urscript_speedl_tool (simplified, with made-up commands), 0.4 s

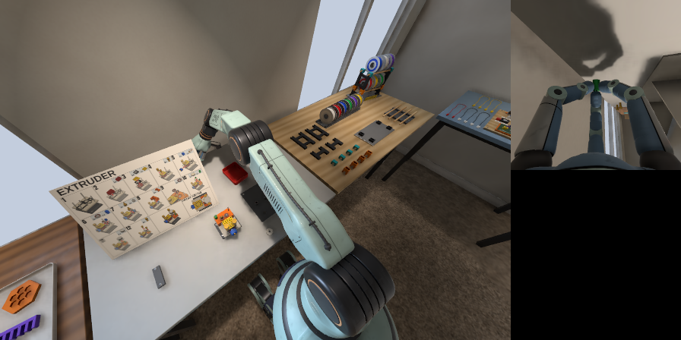R -318 640 594, -56 81 -17, -13 -28 -95, 7, tips 0 -12 146, 11 7 146, -9 5 145. Base. Head -36 51. Camera 1463, 0 78 63, 100 0 0

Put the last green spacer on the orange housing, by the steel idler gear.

speedl(in_tool([0.112, -0.041, -0.088, -0.01, 0.01, -0.02]), a=5)
rq_move(255)
set_thumb([0.000, 0.004, -0.002])
set_index([-0.004, -0.003, -0.004])
set_middle([0.006, -0.001, -0.002])
set_base([0.000, 0.000, 0.000])
set_head([0.00, 0.00])
